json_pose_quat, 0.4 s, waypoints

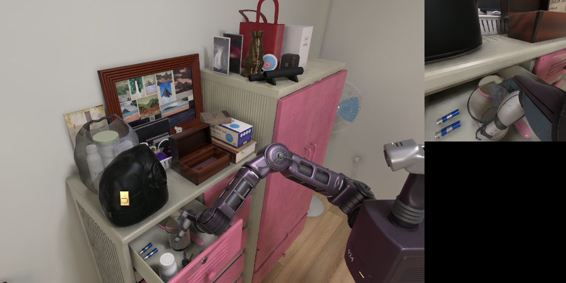R 649 -153 1006, 64 3 -77, -4 -100 -7, 78, tips 13 -6 105, 17 87 105, 4 83 107, -10 81 102, -24 81 89. Camera 561 464 1688, -3 -87 -49, -100 3 1
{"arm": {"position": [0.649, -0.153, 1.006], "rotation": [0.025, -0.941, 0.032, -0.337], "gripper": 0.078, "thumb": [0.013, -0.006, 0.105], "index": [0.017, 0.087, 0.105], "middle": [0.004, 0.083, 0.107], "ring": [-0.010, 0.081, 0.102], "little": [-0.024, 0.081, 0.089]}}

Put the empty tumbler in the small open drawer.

{"arm": {"position": [0.651, -0.153, 1.004], "rotation": [0.026, -0.941, 0.032, -0.335], "gripper": 0.081, "thumb": [0.013, -0.020, 0.098], "index": [0.017, 0.099, 0.099], "middle": [0.004, 0.097, 0.102], "ring": [-0.010, 0.097, 0.099], "little": [-0.024, 0.096, 0.079]}}
